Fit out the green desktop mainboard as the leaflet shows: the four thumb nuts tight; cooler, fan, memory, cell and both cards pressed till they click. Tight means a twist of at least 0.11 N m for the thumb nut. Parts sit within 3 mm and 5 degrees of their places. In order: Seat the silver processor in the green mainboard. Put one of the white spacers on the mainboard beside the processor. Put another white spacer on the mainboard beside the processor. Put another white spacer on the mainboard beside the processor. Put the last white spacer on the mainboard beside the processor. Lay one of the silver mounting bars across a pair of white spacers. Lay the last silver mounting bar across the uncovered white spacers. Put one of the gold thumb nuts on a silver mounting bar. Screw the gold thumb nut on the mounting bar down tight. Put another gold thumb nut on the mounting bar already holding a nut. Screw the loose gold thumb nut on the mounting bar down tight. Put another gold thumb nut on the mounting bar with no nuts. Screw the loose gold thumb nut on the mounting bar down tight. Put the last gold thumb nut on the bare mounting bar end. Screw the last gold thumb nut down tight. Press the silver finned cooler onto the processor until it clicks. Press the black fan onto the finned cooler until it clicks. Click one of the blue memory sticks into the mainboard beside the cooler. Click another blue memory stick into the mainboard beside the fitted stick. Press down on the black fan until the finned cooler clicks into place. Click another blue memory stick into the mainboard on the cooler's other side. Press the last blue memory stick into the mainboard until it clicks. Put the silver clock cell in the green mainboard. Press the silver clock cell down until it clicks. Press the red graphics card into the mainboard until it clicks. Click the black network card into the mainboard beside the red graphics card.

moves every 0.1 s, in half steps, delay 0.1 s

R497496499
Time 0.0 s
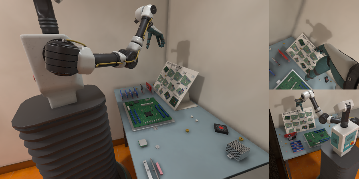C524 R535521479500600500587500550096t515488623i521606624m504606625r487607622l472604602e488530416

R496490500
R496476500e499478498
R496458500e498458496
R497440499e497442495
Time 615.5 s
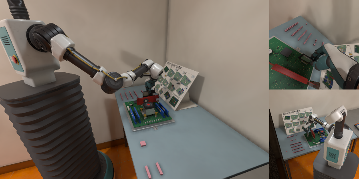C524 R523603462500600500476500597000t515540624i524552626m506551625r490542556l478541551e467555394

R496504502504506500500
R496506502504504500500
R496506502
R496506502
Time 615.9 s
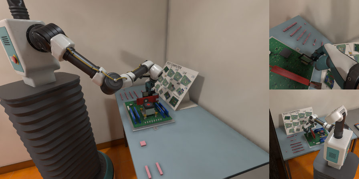C524 R523605463499600502479498598000t515540624i524552626m506551625r490542556l478541551e466556392

R497508499
R497510499
R496512497
R495514498
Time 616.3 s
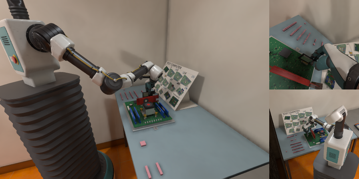C524 R523606463500600503479497598000t515540624i524552625m506551625r490542556l478541551e466556393

R497496499
hold
hold
hold
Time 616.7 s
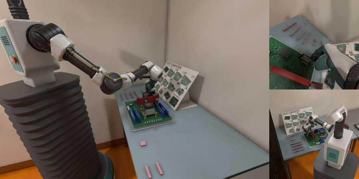C524 R523606463499600503479497598000t515540624i524552625m506551625r490542556l478541551e466556393

hold
hold
R496500497500502500500
R496504495
R496508495500502500500
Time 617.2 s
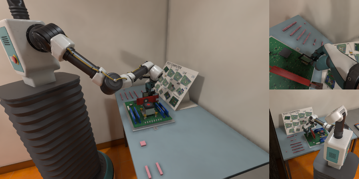C524 R523606463499600503480497598000t515540624i524552625m506551625r490542556l478541551e466556393

R496514495t503518493m499490494r500501500
R496518495
R496520495
R496524495
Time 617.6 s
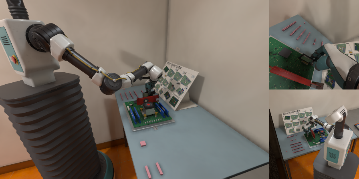C524 R523607463500600504480497598000t514540624i524552625m504551624r490543556l478541551e466556393

R497526493
hold
R497520495t503520492m502492496
R496520497
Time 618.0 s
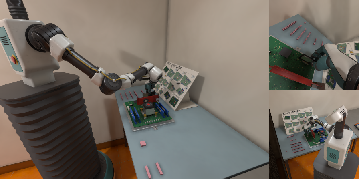C524 R523607463500600504480496598000t514539624i524552625m504551624r490543556l478541551e466557393

hold
hold
R495512498
R495504498
R495498498
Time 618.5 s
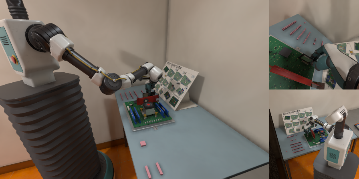C524 R523607463500600504480496598000t515539624i524552625m507551624r490543556l478541551e466557393

R495494498
R495492498
hold
hold
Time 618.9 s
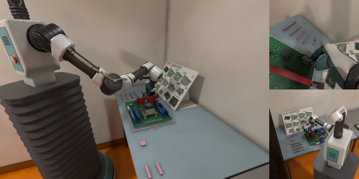C524 R523607463499600503480497598000t515539624i524552625m507551624r490543556l478541551e466557392

hold
R495494498
hold
hold
R497496499
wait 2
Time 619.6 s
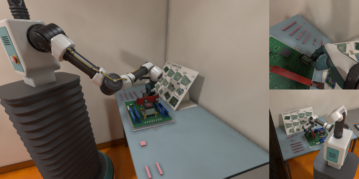C524 R523607463499600503480497598000t515539624i524552625m507551624r490543556l478541551e466557392

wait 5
Rt502514495i498492497m499494497
R495494498t500504499i499498499m500498499
Rt500499500i500501500m500501500
Rt500497500i500503500m500503500
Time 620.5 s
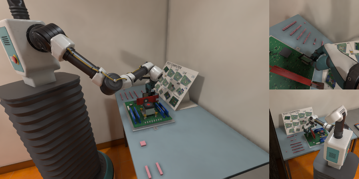C524 R523607463499600503480497598000t514538624i525553626m507552625r490543556l478541551e466557392

Rt500495500i500506500m500507500
Rt501491500i500512500m500511500r500500503l501498503
Rt501492500i499508500r500498506l501498505
Rt500497500m499504501r500499504l500499504
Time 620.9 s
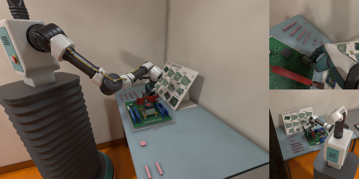C524 R523607462499600503480497598015t515531624i525562626m507561625r490543558l479540553e466557392

Rr500498505l500500502
Rl500500502
Rt500501500r500498503
Rr500500502
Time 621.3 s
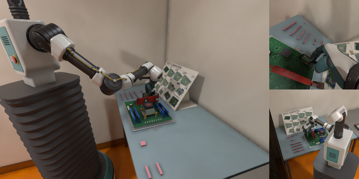C524 R523607462499600503480497598019t515530624i524564626m506563626r490540564l478539557e466557392

R496490500r500500502l501500502
R496474500
R495454498t500493500i500507500m500508500
R490426498t500491500i500508500m500509500l500500501
R478408495t500494500i500505500m500506500
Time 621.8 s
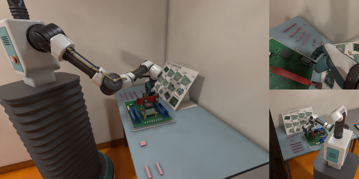C524 R523603462499600503480497598021t515529624i524565626m506565626r490540566l479539559e467556391

R460402490t500494500i500505500m500505500
R444410485
R445426487
R455448488
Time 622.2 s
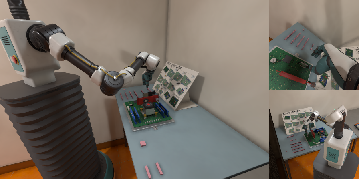C524 R516586461500600503480497598038t515520624i524573626m506573626r490540566l479539559e470550380

R473472495
R488488499
hold
hold
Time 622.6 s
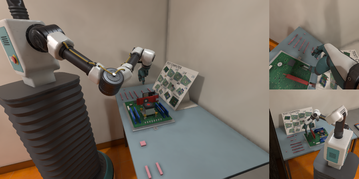C524 R510579459500600503480497598040t514519624i524574626m506574626r490540566l479539559e471546373

hold
hold
hold
hold
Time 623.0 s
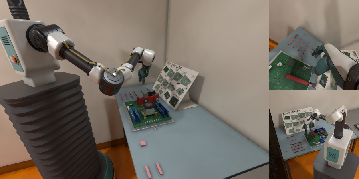C524 R511579459499600503480497598040t514519624i524574626m506574626r490540566l479539559e471546373

hold
hold
hold
hold
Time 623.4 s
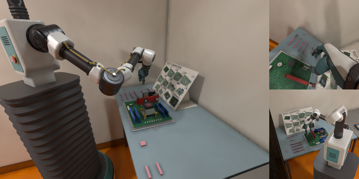C524 R511579459499600503480497598040t514519624i524574626m506574626r490540566l479539559e471546373

hold
hold
hold
hold
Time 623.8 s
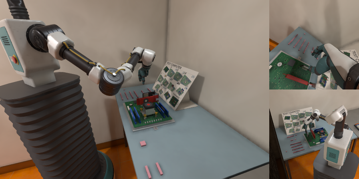C524 R511579459499600503480497598040t514519624i524574626m506574626r490540566l479539559e471546373

done
